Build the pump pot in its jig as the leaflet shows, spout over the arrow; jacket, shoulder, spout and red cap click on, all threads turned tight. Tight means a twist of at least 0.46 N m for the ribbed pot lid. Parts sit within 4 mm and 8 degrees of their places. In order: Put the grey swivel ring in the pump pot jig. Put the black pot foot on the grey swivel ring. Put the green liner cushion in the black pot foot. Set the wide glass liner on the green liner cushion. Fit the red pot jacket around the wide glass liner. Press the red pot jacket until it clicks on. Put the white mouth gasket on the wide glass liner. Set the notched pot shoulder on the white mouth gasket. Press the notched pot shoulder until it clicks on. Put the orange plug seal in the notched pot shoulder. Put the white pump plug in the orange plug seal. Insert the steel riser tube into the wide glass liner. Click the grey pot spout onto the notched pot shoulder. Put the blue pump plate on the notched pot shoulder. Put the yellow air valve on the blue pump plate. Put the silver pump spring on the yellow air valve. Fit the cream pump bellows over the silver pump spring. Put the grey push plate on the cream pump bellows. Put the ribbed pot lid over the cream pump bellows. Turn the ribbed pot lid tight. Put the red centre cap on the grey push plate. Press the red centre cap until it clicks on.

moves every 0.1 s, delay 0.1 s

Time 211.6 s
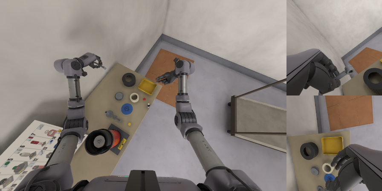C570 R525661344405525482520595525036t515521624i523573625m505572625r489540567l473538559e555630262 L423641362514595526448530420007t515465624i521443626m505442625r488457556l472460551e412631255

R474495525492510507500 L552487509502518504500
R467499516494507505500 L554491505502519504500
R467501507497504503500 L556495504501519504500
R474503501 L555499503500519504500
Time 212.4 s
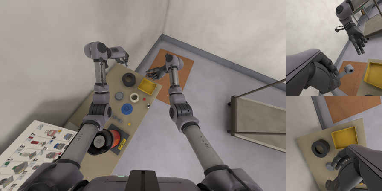C570 R507659354401514492513598512036t515521624i523573625m505572625r489540567l473538559e546621271 L469639365515597520410522462007t516465624i521443626m505443625r488457556l472460551e444623272

L545529496498518504500
L540533495499517504500
L530531496499513503500
L521524497499509502500
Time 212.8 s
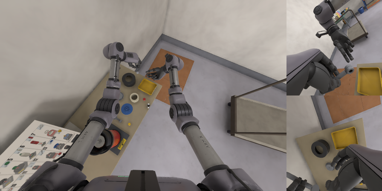C570 R508659354401514492513598512036t515521624i523573625m505572625r489540567l473538559e546621271 L487652363514598514402516486007t516465624i521443626m505443625r488457556l472460551e456616276

L509512499
L503504500500501500500
hold
L499500500500500500500
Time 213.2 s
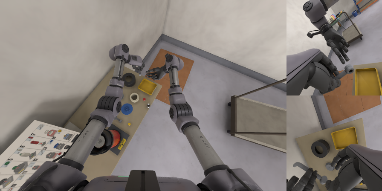C570 R508659354401514492513598512036t515521624i523573625m505572625r489540567l473538559e546621271 L491657362514598512401515492007t516465624i521443626m505443625r488457556l472460551e459613278

R498500500
R490501500500499500500
R481502499501498501500
R476502499
R477502499 Lt501488496i499509496m500504498
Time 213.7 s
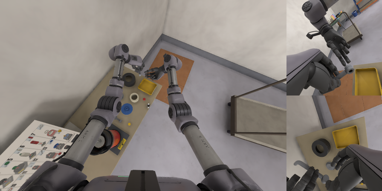C570 R504660354401513491512598513036t515521624i523573625m505572625r489540567l473538559e544620271 L491657363513598513401515492007t516465624i521443626m505443625r488457556l472460551e459613278

R480502499
R485502499500499500500
R491501499
hold
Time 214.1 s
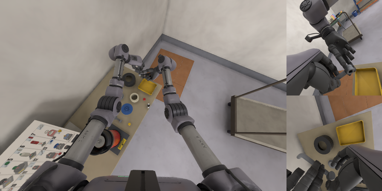C570 R495661353401513490512598513036t515521624i523573625m505572625r489540567l473538559e539619271 L491657362513598512401515492007t515465624i521443625m505443625r488457556l472460551e459613278

R500500500
Rt500502500i500498500m500499500
Rt500505500i500495500m500495500
hold
Rt500504500i500495500m500495500
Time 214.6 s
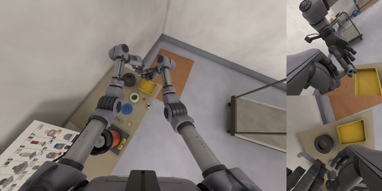C570 R494661353401513490512598513033t515523624i523571625m505571625r489540567l473538559e539619271 L491657362513598513401515492007t515465624i521443625m505443625r488457556l472460551e459613278

Rt500504500i500495500m500495500
Ri500495500m500495500
Rt500504500i500495500m500495500
Rt500504500i500495500m500495500
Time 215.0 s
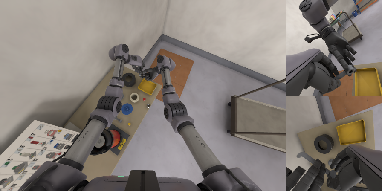C570 R494661353401513490512598513022t515528624i522564625m505564625r489540567l473538559e539619271 L491657362513598513401515492007t515465624i521443625m505443625r488457556l472460551e459613278

Rt500504500i500495500m500495500
Rt500499500i499495500m500499500
Rt500506499i500497499m500498499r500500499
Rt501518494i499493497m500493496r500500497l500500498
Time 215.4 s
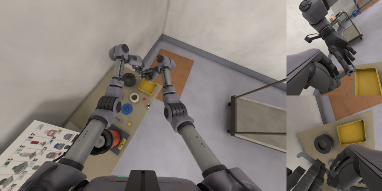C570 R494661353401513490512598513017t515528625i522560626m505561626r489540567l473538559e539619271 L491657362513598513401515492007t515465624i521443625m505443625r488457556l472460551e459613278

Rt502523492i499492496m500491496
Rt502521493i499491497r500500497l500500497
Ri499490497m500490496r500500497
Rr500500497l500500498
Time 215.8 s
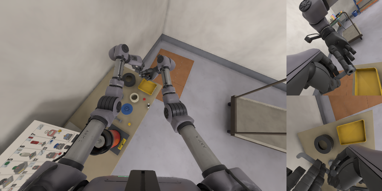C570 R494661353401513490512598513014t515531624i522560625m505560625r489540564l473538557e539619271 L491657362513598513401515492007t515465624i521443625m505443625r488457556l472460551e459613278

Rr500500497l500500498
hold
Rr500501497l500501498
hold
Rr500501497l500501498
Lt502490497i500506498m500503499
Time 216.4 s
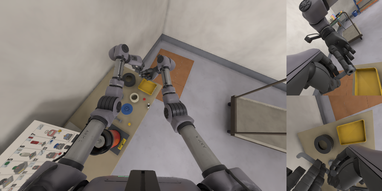C570 R494661353401513490512598513014t515531624i522559625m505560625r488541558l473538553e539619271 L491657362513598513401515492007t515465624i521443625m505443625r488457556l472460551e459613278

Lt501497499i500502499m500501499
Rr500501499l500501499 Lt500501500i500499500m500499500
hold
Lt500501500i500499500m500499500
Lt500501500i500499500m500499500
Lt500503500i500497500m500497500
Lt500506500i501493500m500493500r500501503l500501502
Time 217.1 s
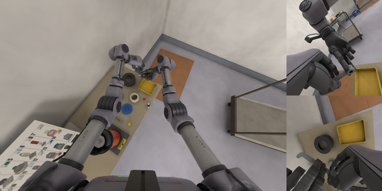C570 R494661353401513490512598513014t515531624i522559625m505560625r488542556l472540552e539619271 L491657362513598513401515492012t515467624i522441625m505441625r488457556l472460551e459613278

Lt500506500i501492500m500492500r500502506l500501504
Lr500503507l501502505
Lr500501506l500501505
Lr500500504l500501504
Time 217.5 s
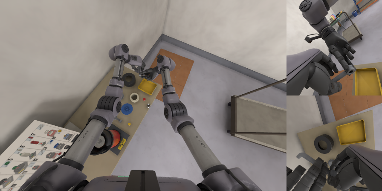C570 R494661353401513490512598513014t515531624i522559625m505560625r488542556l472540552e539619271 L491657363513598513401515492025t515473624i522433625m505433625r489460562l473462556e459613278

L500498500r500500503
L499492500
L498485499l500500501
L497476497
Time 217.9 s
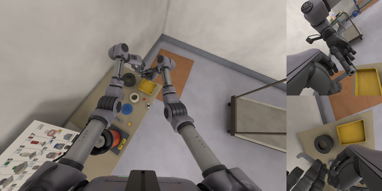C570 R494661353401513490512598513014t515531624i522559625m505560625r488542556l472540552e539619271 L491655362513598512401515492026t515474624i522433625m505432625r489460566l473462559e459613278

L496470496
L497474496
L498482498
L499491499
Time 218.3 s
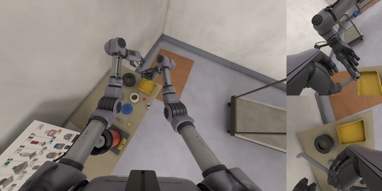C570 R494661353401513490512598513014t515531624i522560625m505560625r488542556l472540552e539619271 L489644361513598513401515492026t515474624i522433625m505432625r489460566l473462560e459613277

hold
hold
L500500499
hold
L500500500
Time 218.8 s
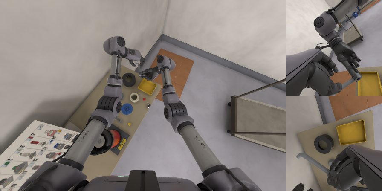C570 R494661353401513490512598513014t515531624i522559625m505560625r488542556l472540552e539619271 L489642361513598513401515492026t515474624i522433625m505432625r489460566l473462560e459613278

R501500500501500500500 L498500500
R503499499503497498500 L489498496499497500500
R507498499506494496500 L477497492499494500500
R510496499509491495500 L464497488498490501500
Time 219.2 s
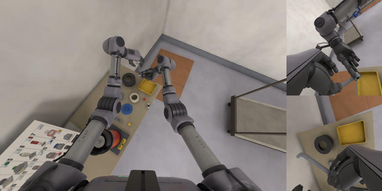C570 R495661353402514488512598515014t515531624i522560625m505560625r488542556l472540552e539619271 L487642360513598512402515490026t515474624i522433625m505432625r489460566l473462560e458614277

R513495498511488493500 L454495484498487501500
R514494498512487492500 L450494482498486501500
R514494497512487493500 L449494482497486500500
R514494497512487493500 L448494483497486500500
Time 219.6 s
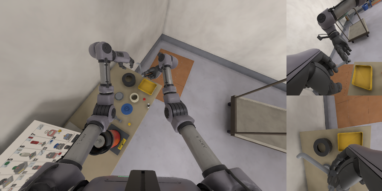C570 R500659352407526476518593532014t515531624i522560625m505560625r488542556l472540552e539619272 L469640354510599512405513473026t515474624i522433625m505432625r489460566l473462560e448624270

R514495497512486492500 L449495483497486501500
R513495498513486492500 L450495483497486501500
R514494498513487492500 L448494482497486501500
R513495496512487493500 L450495482498487500500
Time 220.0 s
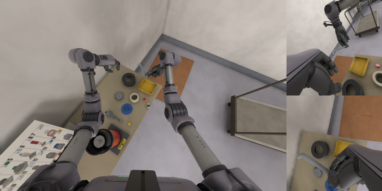C570 R507657350417542464519583553014t515531624i522560625m505560625r488542556l472540552e539619271 L447637346507599510413511452026t515474624i522433625m505432625r489460566l473462560e430631263

R514495496512487493500 L451497482498486500500
R514494496512487492500 L453501480497486501500
R513494497512487492500 L457506479497486501500
R513494497513486492500 L462512476498486500500
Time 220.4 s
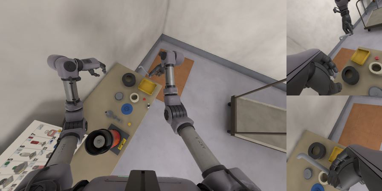C570 R514655348429558459516570570014t515531624i522560625m505560625r488542556l472540552e539622269 L426636338504600508424508436026t515474624i522433625m505432625r489460566l473462560e409631252

R514496496512486492500 L468518475498486500500
R514495495512487492500 L473525473497486501500
R514494496512487493500 L477530472498486501500
R513495495512487493500 L481536469498486500500
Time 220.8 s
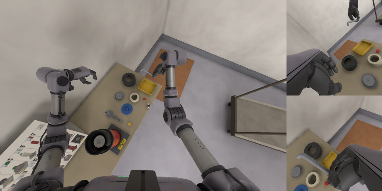C570 R520654347446573459508554584014t515531624i522559625m505560625r488542556l472540552e538624267 L411643327502600505439505421026t515474624i522433625m505432625r489460566l473462560e391630234

R513496495512487492500 L484540468498486500500
R514495496512486492500 L485542468498486501500
R514495495512486492500 L486540469498487501500
R514495495512487492500 L489532475498489500500
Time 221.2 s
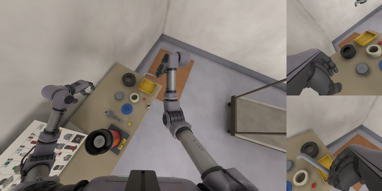C570 R526652345462585464495537593014t515531624i522559625m505560625r488542556l472540552e538627264 L404660314500600502457502410026t515474624i522433625m505432625r489460566l473462560e382627212

R513495495513487492500 L491523482498492500500
R514495495513487492500 L495512491499496501500
R514496495512487492500
R514495495512487493500
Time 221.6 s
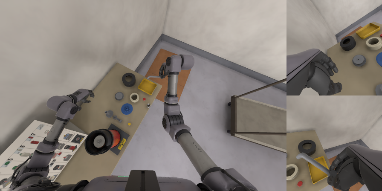C570 R533650343479595475480520596014t515531624i522559625m505560625r488542556l472540552e538631259 L400670306500600500468500405026t515474624i522433625m505432625r489460566l473462560e380625202

R513495495512487493500
R513496495512487493500 L500500500
R513496495511487492500
R511497495509490494500
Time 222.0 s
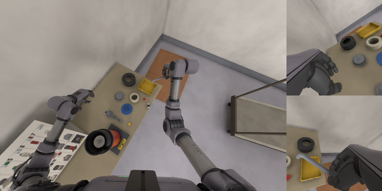C570 R539648342493599491463506593014t515531624i522559625m505560625r488542556l472540552e540635255 L400670306500600500468500405026t515474624i522433625m505432625r489460566l473462560e381626202

R508498497507493496500
R504500498504496498500
R501500500
hold
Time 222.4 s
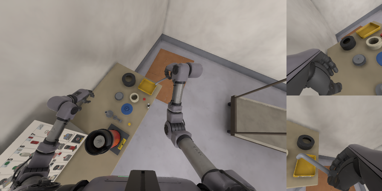C570 R543648341501600501452499588014t515531624i522559625m505560625r488542556l472540552e541637252 L400670306500600500468500405026t515474624i522433625m505432625r489460566l473462560e381626202

R500499500499500500500
Rt503519494i499489496r500501500l500501499
R500500500
hold
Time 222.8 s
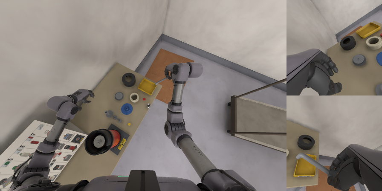C570 R543647341501600500452500588014t515531624i522559625m505560625r488542556l472540551e542637252 L400670306500600500468500405026t515474624i522433625m505432625r489460566l473462560e381626202

B499498503
B498496507
B496493513
B495490518
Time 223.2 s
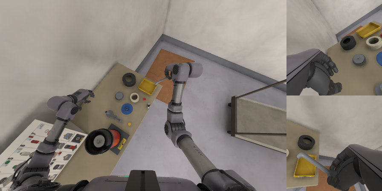C570 R543647341501600500452500588014t516531624i522559625m505560625r488543556l472541551e542637252 L400670305500600500469500405026t515474624i522433625m505432625r489460566l473462560e381626202

B493487524
B492485530
B491482534
B490479539
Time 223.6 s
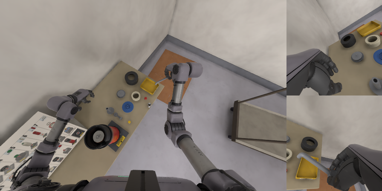C569 R543646337501600500451500587014t516531624i522559625m505560625r488543556l472541551e543636248 L401669299500600500470500405026t515474624i522433625m505432625r489460566l473462560e383624196

B489477543
B488474549
B486471554
Rt501519494m500491496 B485469558
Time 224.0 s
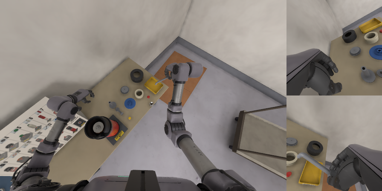C569 R542649343501600500451500587014t516531624i522559625m505560625r488543556l472541551e541639254 L399672305500600500470500405026t515474624i522433625m505432625r489460566l473462560e381628202

B484467562
B484465565
B483463568
B482461572
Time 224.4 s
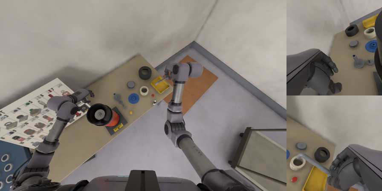C571 R541649337501600500451500587014t515531624i522559625m505560625r488543556l472541551e541638249 L398671299500600500470500405026t515474624i522433625m505432625r489460566l473462560e381627196

B482460574
B481457578
R501500500501500500500 B481456581
B481456581
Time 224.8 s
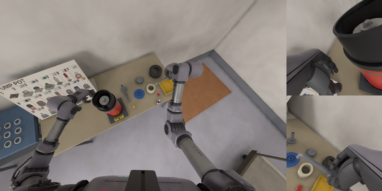C570 R541648340501600500449500586014t515531624i522559625m505560625r488543556l472541551e543637251 L399670300500600500471500404026t515474624i522433625m505432625r489460566l473462560e383626196

R499499501 B480454585
B479453587
B479453587
B479453586
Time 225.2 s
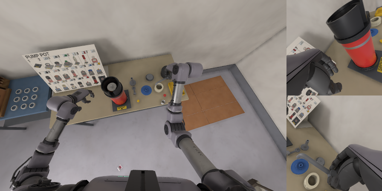C570 R545648343501600501450500587014t515531624i522559625m505560625r488543556l472541551e546638254 L403671304500600500471500404026t515474624i522433625m505432625r489460566l473462560e386626200

B479452587
B480453587
B479452589
B479453587
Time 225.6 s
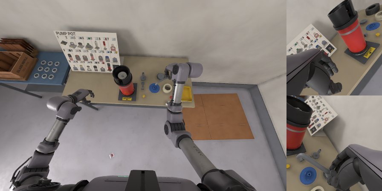C570 R542647342501600501450500586014t515531624i522559625m505560625r488543556l472541551e542636253 L400669303500600500471500404026t515474624i522433625m505432625r489460566l473462560e383625199

B480454585
B480454584
B480455583
B480456582
